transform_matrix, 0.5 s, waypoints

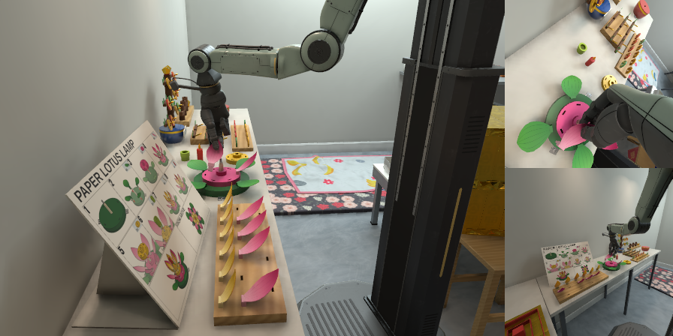R 467 -230 134, -7 53 -84, -22 -83 -51, 0, tips 20 47 148, 31 62 150, 8 64 149, -14 52 68. Base. Camera 572 877 517, -18 -91 -38, -98 20 0
matrix: 0.973 -0.221 -0.074 0.467 -0.149 -0.834 0.531 -0.230 -0.179 -0.506 -0.844 0.134; gripper: 0.000; thumb: 0.020 0.047 0.148; index: 0.031 0.062 0.150; middle: 0.008 0.064 0.149; ring: -0.014 0.052 0.068
base: 0.000 0.000 0.000

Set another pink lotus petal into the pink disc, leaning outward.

matrix: 0.849 0.344 -0.401 0.496 0.439 -0.882 0.173 -0.313 -0.294 -0.323 -0.900 0.139; thumb: 0.021 0.054 0.146; index: 0.030 0.058 0.149; middle: 0.008 0.062 0.148; ring: -0.014 0.051 0.068
